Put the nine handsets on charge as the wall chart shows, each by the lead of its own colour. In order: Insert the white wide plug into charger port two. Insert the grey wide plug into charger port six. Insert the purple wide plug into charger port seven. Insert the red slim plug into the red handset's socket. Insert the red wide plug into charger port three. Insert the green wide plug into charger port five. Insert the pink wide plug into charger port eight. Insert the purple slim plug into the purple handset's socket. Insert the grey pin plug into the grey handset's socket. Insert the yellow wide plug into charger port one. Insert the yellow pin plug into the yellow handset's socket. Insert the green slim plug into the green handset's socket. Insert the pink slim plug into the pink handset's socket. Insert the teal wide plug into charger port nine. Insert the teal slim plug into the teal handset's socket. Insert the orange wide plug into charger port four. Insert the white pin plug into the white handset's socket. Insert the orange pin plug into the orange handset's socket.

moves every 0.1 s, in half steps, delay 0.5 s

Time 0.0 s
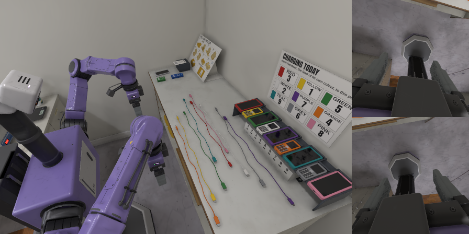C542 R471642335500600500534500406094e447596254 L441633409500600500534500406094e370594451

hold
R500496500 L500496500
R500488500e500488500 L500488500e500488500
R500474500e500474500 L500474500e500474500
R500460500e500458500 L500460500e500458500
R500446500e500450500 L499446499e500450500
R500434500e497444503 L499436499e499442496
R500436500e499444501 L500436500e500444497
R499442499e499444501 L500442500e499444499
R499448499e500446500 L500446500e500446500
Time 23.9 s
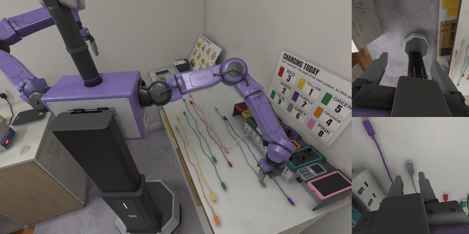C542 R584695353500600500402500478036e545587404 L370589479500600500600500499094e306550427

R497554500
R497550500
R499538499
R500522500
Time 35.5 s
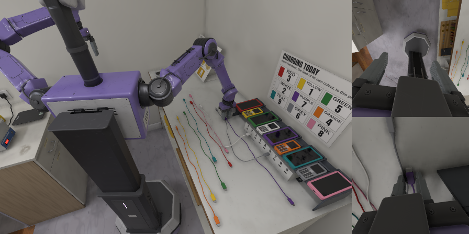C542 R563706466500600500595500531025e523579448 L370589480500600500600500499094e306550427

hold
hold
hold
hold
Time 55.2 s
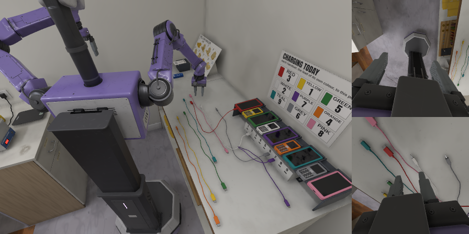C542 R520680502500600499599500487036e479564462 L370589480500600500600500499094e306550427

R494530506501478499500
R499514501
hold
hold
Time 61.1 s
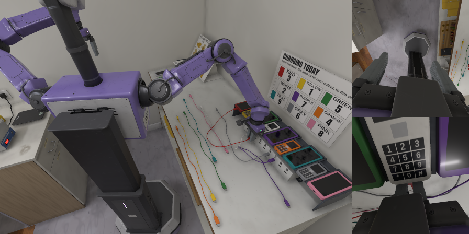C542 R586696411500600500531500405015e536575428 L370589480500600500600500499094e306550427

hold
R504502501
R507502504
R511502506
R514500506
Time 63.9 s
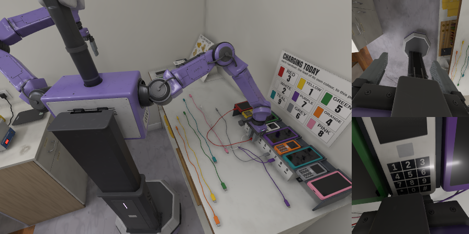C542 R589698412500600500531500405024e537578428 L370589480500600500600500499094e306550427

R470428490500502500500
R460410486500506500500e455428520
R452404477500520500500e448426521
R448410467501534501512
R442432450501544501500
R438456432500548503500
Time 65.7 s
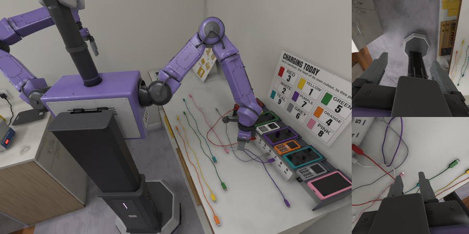C542 R560674381501600500466500406036e526556424 L370589480500600500600500499094e306550428

R449540424499550501500e550560465
R460566438500550500500e552574459
R473586459500550500500e550580462
R484592479499548499500e541580470
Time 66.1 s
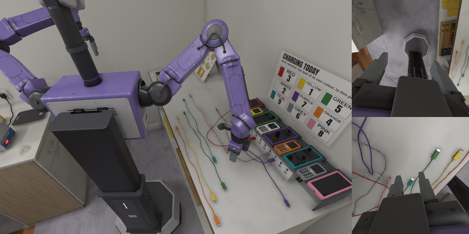C542 R549675366500600500440501420036e529558419 L370589479500600500600500499094e306550427

R493578493499544499500e528562477
R499560499499536499500
R499534501500524500500
hold
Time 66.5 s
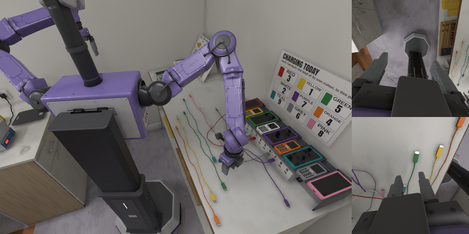C542 R541680353500600500419500441036e537567413 L370589480500600500600500499094e306550427

hold
R500500500
hold
hold
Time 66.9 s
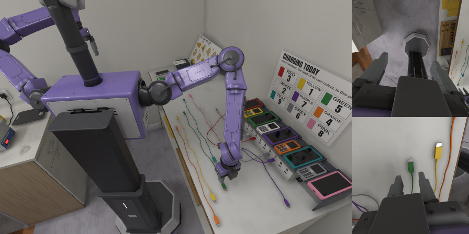C542 R539694350500600500407500464036e543579409 L370589480500600500600500499094e306550428

R500514500500500500489
R499528499
R499544499500498500500
R500552497
R500548500e510538490
R500536500
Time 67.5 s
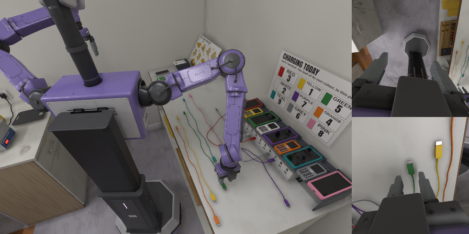C542 R539696350500600500405500469036e543580408 L370589480500600500600500499094e306550428

R499520499
hold
hold
hold
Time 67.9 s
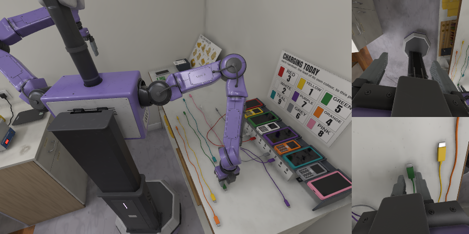C542 R538702350500600500405500468025e545584405 L370589480500600500600500499094e306550428

R500500500500500500475
hold
hold
hold
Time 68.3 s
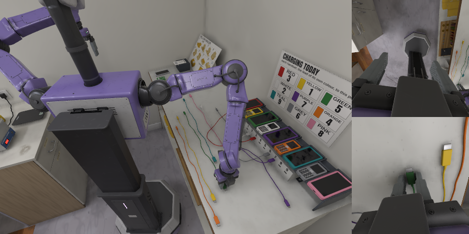C542 R538707350500600500405500468025e546588405 L370589480500600500600500499094e306550428

hold
hold
R500478500
R500456500500498500500
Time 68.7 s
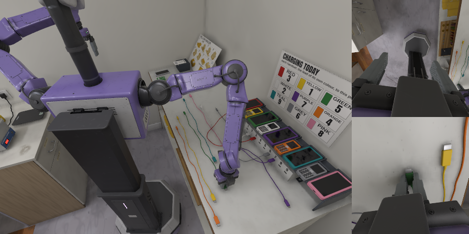C542 R538707350500600500405500468015e546588405 L370589480500600500600500499094e306550428

R500428500499490499500
R499412501500478500500
R503404503500466500500
R507402507501458501500
R520408517501452501500
R531414528500450500500
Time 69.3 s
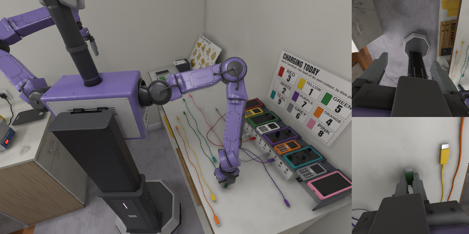C542 R539702350500600500405500467015e545586406 L370589479500600500600500499094e306550428

R548432542500450500500
R559450554500450500500
R569472561501450501500
R573486565501450501500
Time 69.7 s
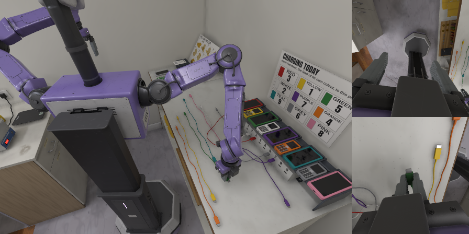C542 R539687351500600500413500450015e542578413 L370589480500600500600500499094e306550428

R576496565500450500500
R578498567500450500500
R578500567500450500500
R576500568500450500500
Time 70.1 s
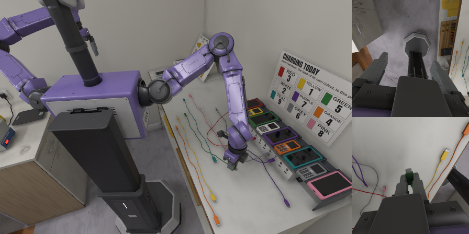C542 R547675358501600500431500427015e536570422 L370589480500600500600500499094e306550428

R575500567500452500500e491508523
R575500567501452499500e494512520
R576500565501452499500
R576504565501450499500
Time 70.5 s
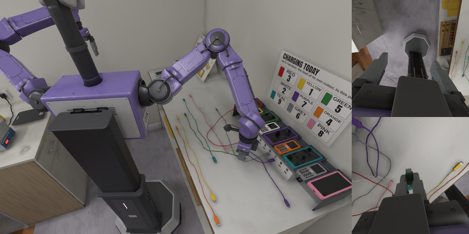C542 R560674369500600500455500411015e532567428 L370589480500600500600500499094e306550428

R573518562500450500500
R568534557500450500500
R555558544499452499500
R542576531500456497500
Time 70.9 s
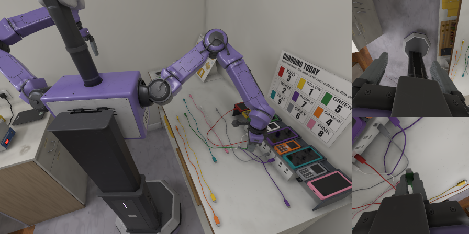C542 R573675380500600500482500402015e531568431 L370589480500600500600500499094e306550428

R528588517501466499500
R520588509501478499500
R513574501
R507556501
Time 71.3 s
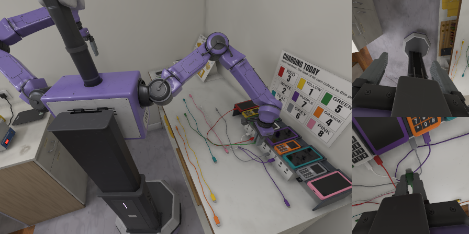C542 R585678390499600500512500401015e532572432 L370589480500600500600500499094e306550427

R504532501
hold
R500504500
hold
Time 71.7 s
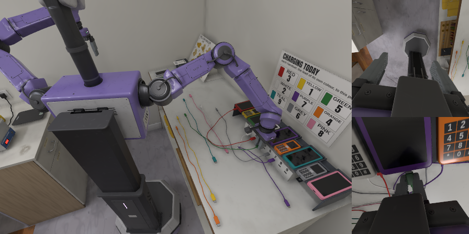C542 R590692393500600500530500405015e538580428 L370589480500600500600500499094e306550427

hold
R504500499
R510500501
R514500503
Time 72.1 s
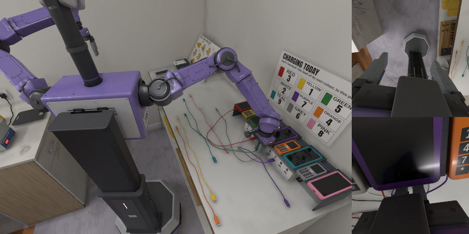C542 R591698393500600500531500405015e540584425 L370589480500600500600500499094e306550427

R516500504
R516500504
R518500504
R521500507
R524500507
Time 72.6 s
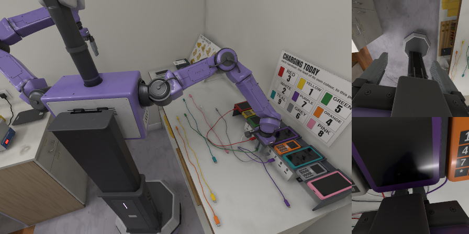C542 R592698393500600500531500405015e540585425 L370589480500600500600500499094e306550427

R524500507
hold
R511500503
R499500499
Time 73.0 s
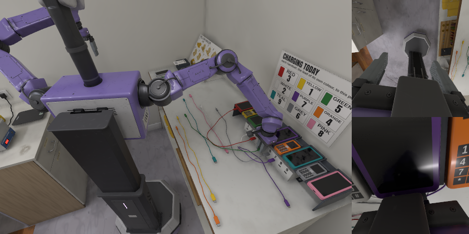C542 R594698394499600500531500405015e541586424 L370589480500600500600500499094e306550427

R496500499
hold
hold
hold
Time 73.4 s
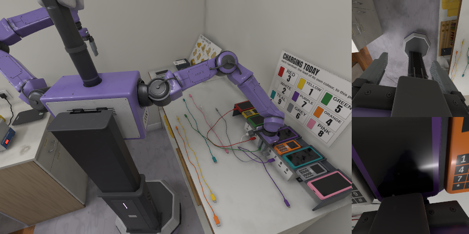C542 R595698394499600500531500405015e541587423 L370589480500600500600500499094e306550427

R496500499499498501510
R496500499499498501509
hold
hold
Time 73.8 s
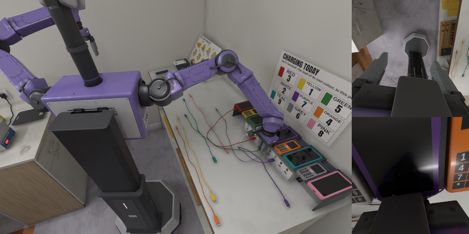C542 R595698394501600500531500405015e541586424 L370589480500600500600500499094e306550427

hold
hold
hold
hold
R493480499e493490513
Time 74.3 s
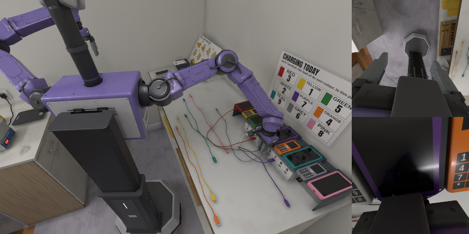C542 R595698394500600500531499405020e541586424 L370589480500600500600500499094e306550427

R484458496e484472521
R470424490e473450532
R456402490501500499512e460430537
R445394504500498500500e448422544
R436404527500494500500e438424551
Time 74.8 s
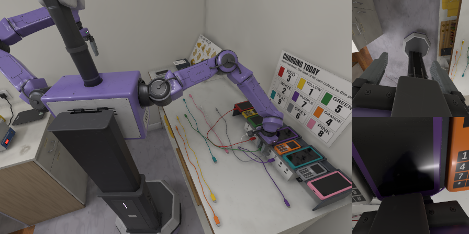C542 R595698394500600500531500405024e541586424 L370589480500600500600500499094e306550427

R432436562501490501500e431436558
R429468593501484501500
R431492614500480503500
R431502623499476501500
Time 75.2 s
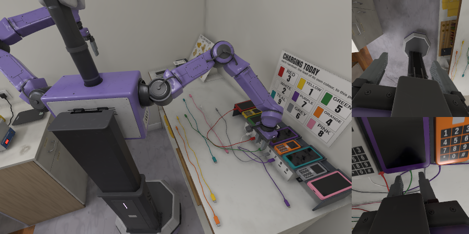C542 R590686393501600500532499405036e537579429 L370589480500600500600500499094e306550428

R431504623499472501500e425478555
R431506623500466503500e424482551
R431506623501462501500e425486547
R431506623501458501500
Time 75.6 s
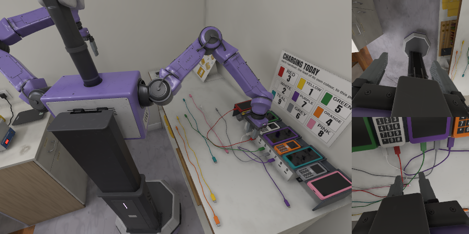C542 R579675403501600500537500407036e526568438 L370589479500600500600500499094e306550428

R432506624500454500500
R433506623500452500500
R433506623500452500500e426498531
R432504622501452501500e428504530
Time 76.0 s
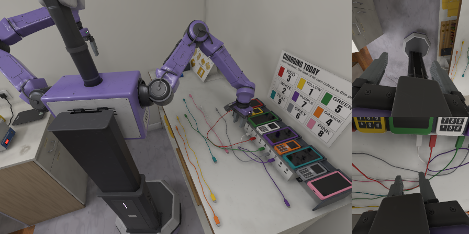C542 R568676424501600500553499415036e513563448 L370589480500600500600500499094e306550427

R431504623500452503500
R431506623500452503500
R432506624500452500500
R433506623500452500500e442516521
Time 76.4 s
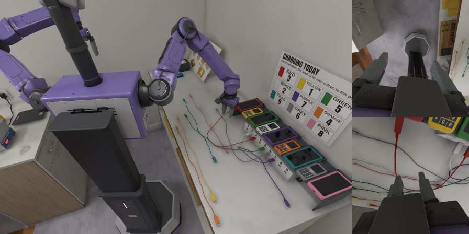C542 R556677445501600500573499432036e501561454 L370589480500600500600500499094e306550428

R433506623501452501500e443520520
R433506623501452501500
R432506624501452501500
R432504624500452500500
